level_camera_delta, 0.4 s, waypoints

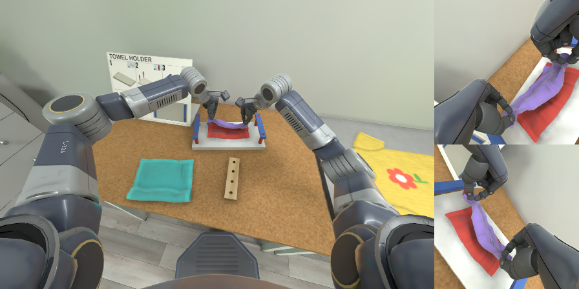R 128 450 485, 2 100 -6, -33 7 94, 0, tips 16 40 123, 16 56 124, 7 45 63, -10 43 56, -22 42 51. L -23 450 522, -3 100 -6, -39 -7 -92, 0, tips 16 -37 124, 17 -53 125, 7 -45 63, -11 -43 56, -22 -42 51. Base. Head 0 52. Camera 1374, 0 79 62, 100 0 0

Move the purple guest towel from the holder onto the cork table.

R504433498506512501500t500508497i501492497m500500500r500500500l500500500 L501432490506512497500t501490497i502510496m500501500r500500500l501500501 B500500500
